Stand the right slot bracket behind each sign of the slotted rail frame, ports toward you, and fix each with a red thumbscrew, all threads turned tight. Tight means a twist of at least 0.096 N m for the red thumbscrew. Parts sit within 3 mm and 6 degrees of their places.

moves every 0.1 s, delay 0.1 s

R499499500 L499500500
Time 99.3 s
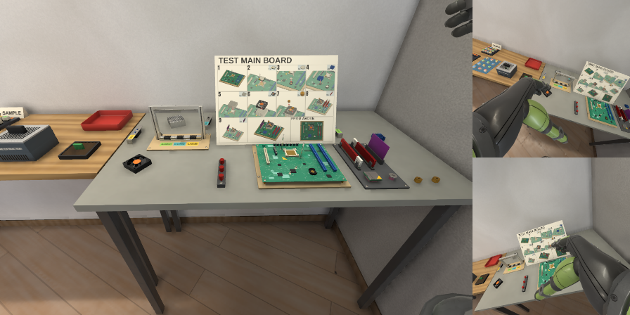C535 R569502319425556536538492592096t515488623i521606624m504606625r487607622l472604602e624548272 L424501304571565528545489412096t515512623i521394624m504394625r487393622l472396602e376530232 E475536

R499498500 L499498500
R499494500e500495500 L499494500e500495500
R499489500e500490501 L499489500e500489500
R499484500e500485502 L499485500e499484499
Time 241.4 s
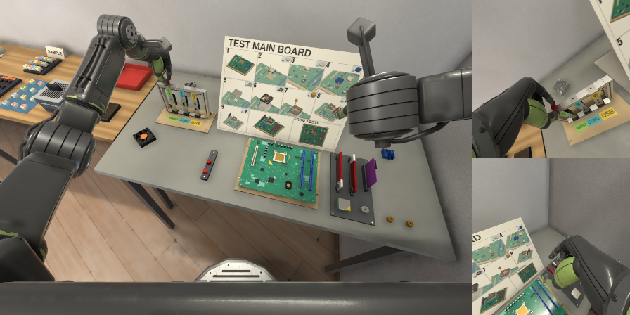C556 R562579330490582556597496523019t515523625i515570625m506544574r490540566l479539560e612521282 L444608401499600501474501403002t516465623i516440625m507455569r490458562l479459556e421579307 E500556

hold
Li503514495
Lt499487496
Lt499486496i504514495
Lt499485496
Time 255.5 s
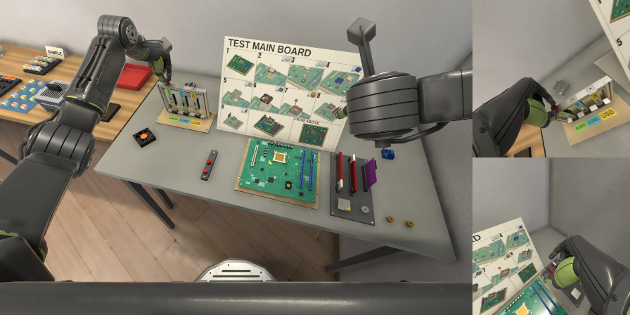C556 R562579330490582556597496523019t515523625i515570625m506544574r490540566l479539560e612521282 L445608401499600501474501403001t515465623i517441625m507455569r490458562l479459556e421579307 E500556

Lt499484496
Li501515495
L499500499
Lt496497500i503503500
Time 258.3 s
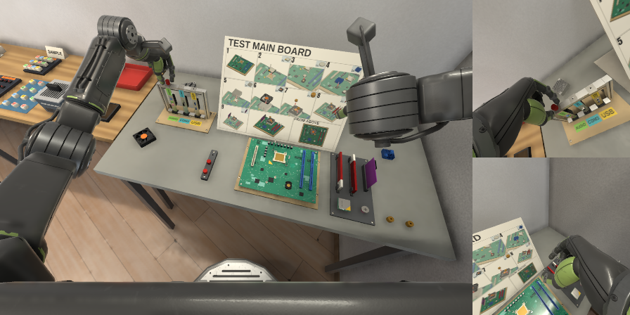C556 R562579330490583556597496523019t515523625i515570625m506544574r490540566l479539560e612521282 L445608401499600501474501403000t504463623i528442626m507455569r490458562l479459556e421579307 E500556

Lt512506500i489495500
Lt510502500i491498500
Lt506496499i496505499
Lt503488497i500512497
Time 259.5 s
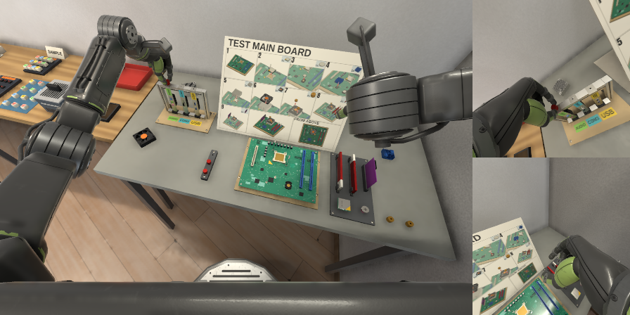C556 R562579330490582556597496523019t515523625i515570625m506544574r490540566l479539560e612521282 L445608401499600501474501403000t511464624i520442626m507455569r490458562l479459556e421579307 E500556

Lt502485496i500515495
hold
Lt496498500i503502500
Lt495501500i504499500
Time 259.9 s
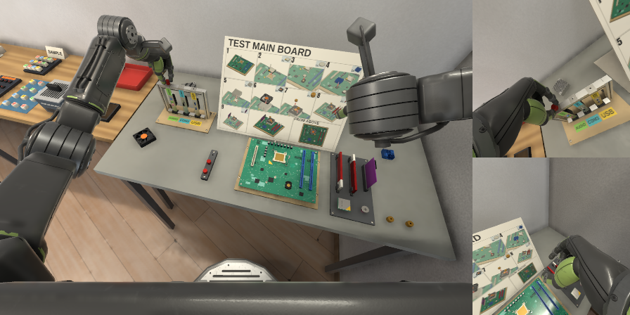C556 R562579330490582556597496523019t515523625i515570625m506544574r490540566l479539560e612521282 L445608401499600501474501403000t507461624i525445626m507455569r490458562l479459556e421579307 E500556

Lt496502500i504498500
Lt500504500i500496500
Lt506506500i495494500
Lt511506500i490494500
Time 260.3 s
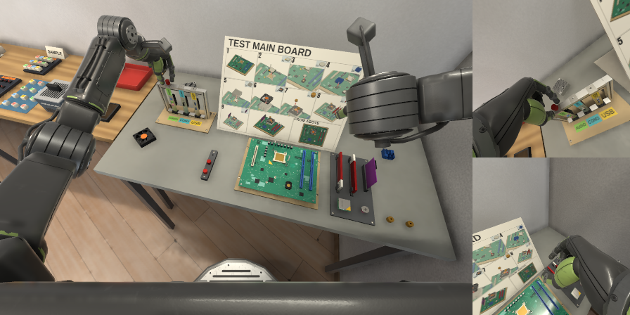C556 R562579330490583556597496523019t515523625i515570625m506544574r490540566l479539560e612521282 L445608401499600501474501403001t504464624i527442626m507455569r490458562l479459556e421579307 E500556

Lt511505500i489496500
Lt507499499i493502499
Lt503491498i498509498
Lt502485496i502515496
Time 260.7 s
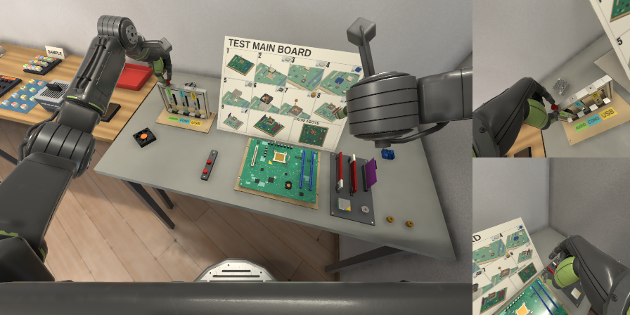C556 R562579330490582556597496523019t515523625i515570625m506544574r490540566l479539560e612521282 L445608401499600501474501403004t516466623i516440625m507455569r490458562l479459556e421579307 E500556

Lt498487497i502515496
Lt498488497
Lt498487496i503514495
hold
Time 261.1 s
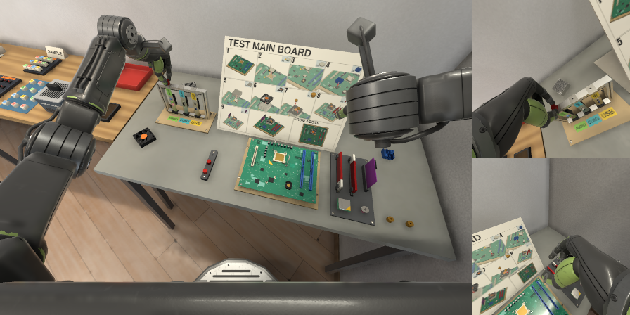C556 R562579330490582556597496523019t515523625i515570625m506544574r490540566l479539560e612521282 L445608401499600501474501403001t515465624i516441626m507455569r490458562l479459556e421579307 E500556

Lt499486496i504514495
Lt500485496i503514495
Lt500485496i502515495
Lt501485496i501515495
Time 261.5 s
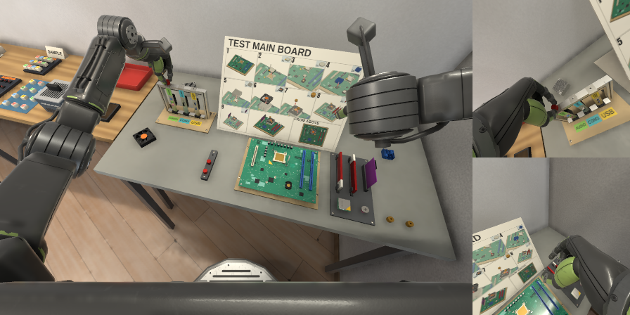C556 R562579330490582556597496523019t515523625i515570625m506544574r490540566l479539560e612521282 L445608401499600501474501403000t511463624i521442626m507455569r490458562l479459556e421579307 E500556

hold
Lt496498500i502503500
Lt495500500i503500500
Lt495501500i504498500
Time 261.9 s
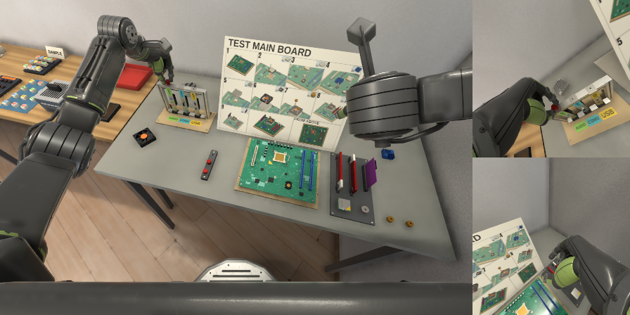C556 R562579330490582556597496523019t515523625i515570625m506544574r490540566l479539560e612521282 L445608401499600501474501403000t507462624i525444626m507455569r490458562l479459556e421579307 E500556

Lt498503500i502497499
Lt503506500i497495500
Lt509507500i491494500
Lt512505500i489495500
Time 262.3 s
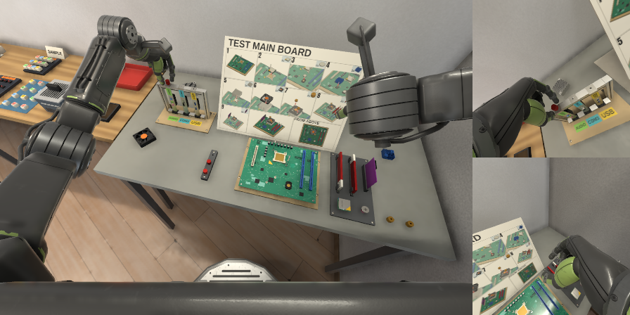C556 R562579330490583556597496523019t515523625i515570625m506544574r490540566l479539560e612521282 L445608401499600501474501403005t507467624i524439626m507455569r490458562l479459556e421579307 E500556

Lt510501499i492499499
Lt505494498i496506498
Lt502487497i500513497
Lt501485497i502515497
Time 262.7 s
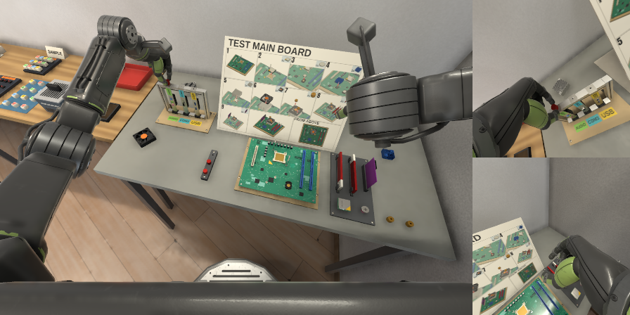C556 R562579330490582556597496523019t515523625i515570625m506544574r490540566l479539560e612521282 L445608401499600501474501403004t517466623i516440625m507455569r490458562l479459556e421579307 E500556

Lt498488497i503514496
Lt498488496
Lt498487496i503514495
Lt498486496
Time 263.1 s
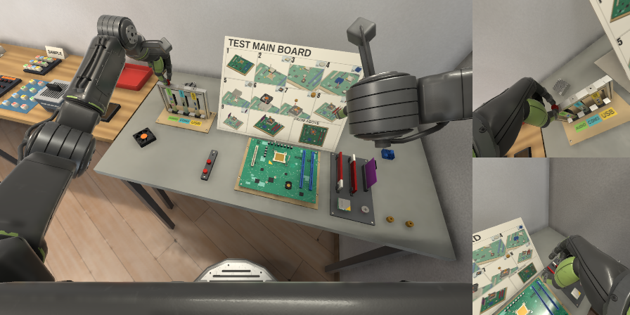C556 R562579330490582556597496523019t515523625i515570625m506544574r490540566l479539560e612521282 L445608401499600501474501403001t515464623i517441625m507455569r490458562l479459556e421579307 E500556

Li503514495
Lt499485496i502515495
Lt500485496
Lt501485496i500515495
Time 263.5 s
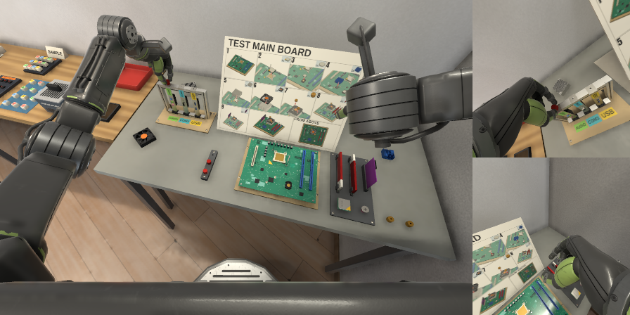C556 R562579330490582556597496523019t515523625i515570625m506544574r490540566l479539560e612521282 L445608401499600501474501403000t511463624i522442626m507455569r490458562l479459556e421579307 E500556

hold
Lt495498500i504502500
Lt493501500i505499500
hold
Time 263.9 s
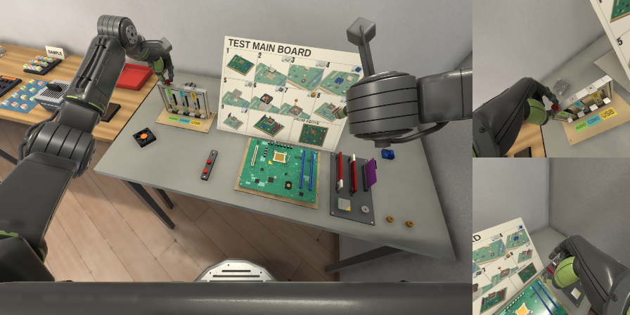C556 R562579330490582556597496523019t515523625i515570625m506544574r490540566l479539560e612521282 L445608401499600501474501403000t507462624i525444626m507455569r490458562l479459556e421579307 E500556

Lt500504499i499496499
Lt507506500i493494500
Lt512506500i489494500
Lt511504500i490497500
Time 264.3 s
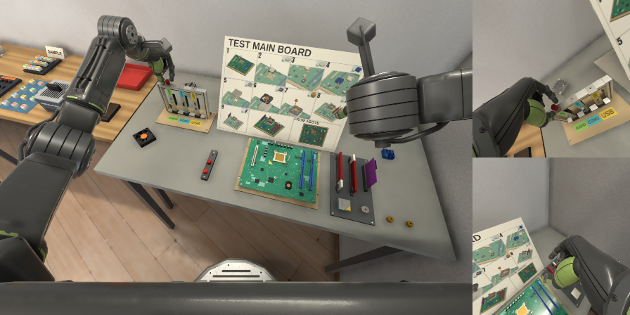C556 R562579330490583556597496523019t515523625i515570625m506544574r490540566l479539560e612521282 L445608401499600501474501403004t508466624i523439625m507455569r490458562l479459556e421579307 E500556

Lt507498499i495503499
Lt503490498i499511498
Lt501485496i501515496
Lt498487496i502515496
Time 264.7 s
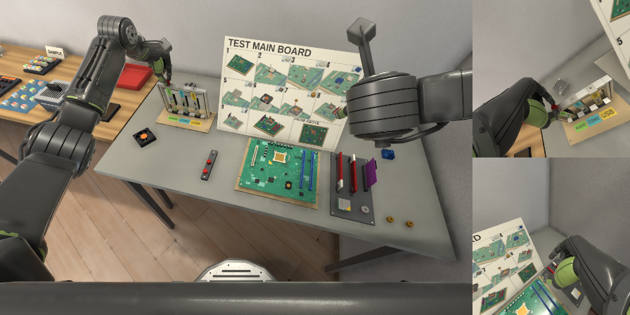C556 R562579330490582556597496523019t515523625i515570625m506544574r490540566l479539560e612521282 L445608401499600501474501403002t517465623i516441625m507455569r490458562l479459556e421579307 E500556

hold
Lt498487496i503514495
Lt498486496
Li504514495
Lt498485496
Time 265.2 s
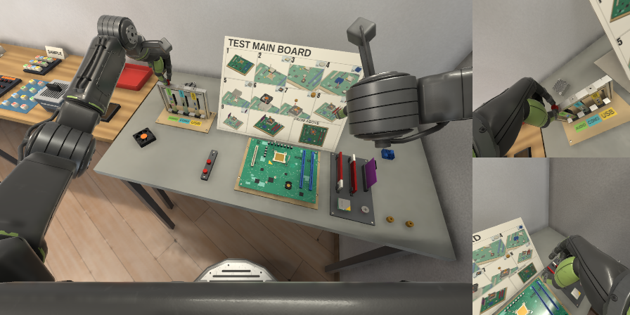C556 R562579330490582556597496523019t515523625i515570625m506544574r490540566l479539560e612521282 L445608401499600501474501403001t515465623i517441625m507455569r490458562l479459556e421579307 E500556

Lt498485496i503515495
Lt498484496
Li500515495
Lt501488497i499510497
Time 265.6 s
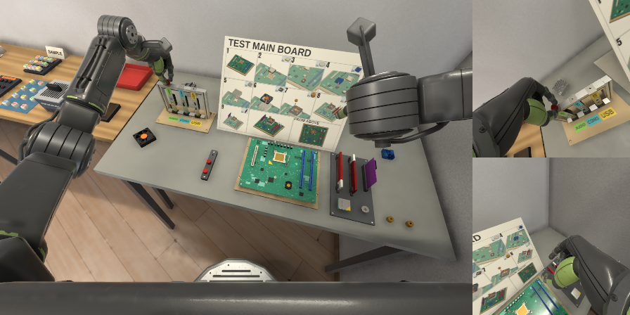C556 R562579330490582556597496523019t515523625i515570625m506544574r490540566l479539560e612521282 L445608401499600501474501403000t512463624i523444625m507455569r490458562l479459556e420579307 E500556

Lt497493498i501505498
L497500501500500500500t492499499i504498500
Lt491500499i505496500
Lt496502499i502494501
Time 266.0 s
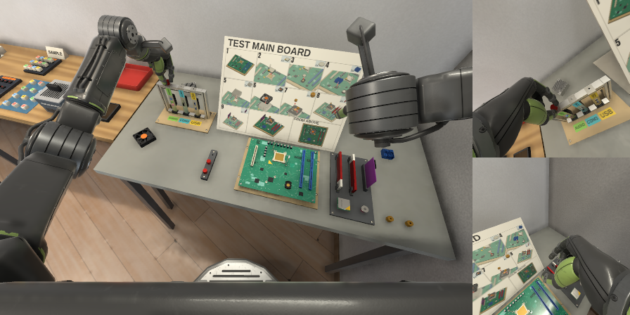C556 R562579330490582556597496523019t515523625i515570625m506544574r490540566l479539560e612522283 L445608401499600501474500404000t509463624i525446625m507455569r490458562l479459556e421579307 E500556

Lt504506499i496494500
Lt510506500i491494500
Lt510505500i490496500
Lt499499500i500500501m500500501
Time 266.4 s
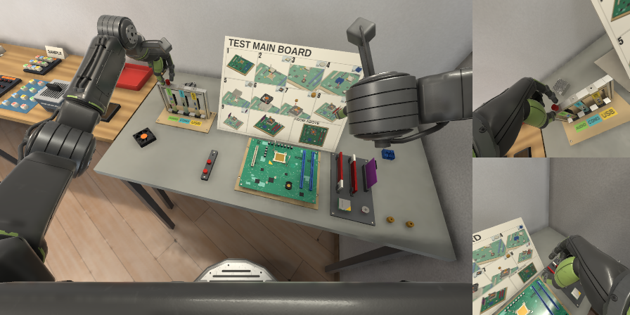C556 R562579329490583556597496523019t515523625i515570625m506544574r490540566l479539560e612521282 L444608401499600501474501404005t509467623i523439625m507455569r490458562l479459556e421579307 E500556

Lt502501501i497499500m500501505r500500502l500500501
Lt502501501i497500500l500500502
Lt504504501i495497500
Lr500500502
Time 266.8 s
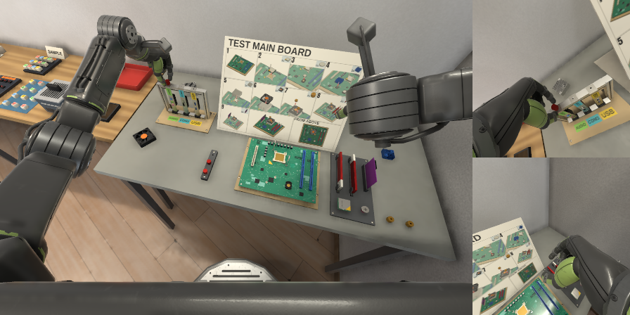C556 R562579330490582556597496523019t515523625i515570625m506544574r490540566l479539560e612521282 L444608401499600501474501403008t514469624i517436626m507456573r490458563l479459557e421579307 E500556

Li499498500r500501501l500501501
Lr500501501
Lr500501501
Ll500501501
L500499498r500501501
L501499498500500502500
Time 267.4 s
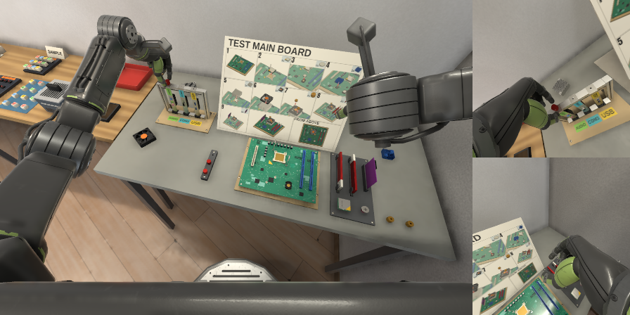C556 R562579330490582556597496523019t515523625i515570625m506544574r490540566l479539560e612521282 L444608401499600501474501404012t515472625i515434626m507456574r490459565l478461559e421579307 E500556

L501499498501500505500
L502498499503500509500l501500500
L502499498504500513500
L503499498504501516500
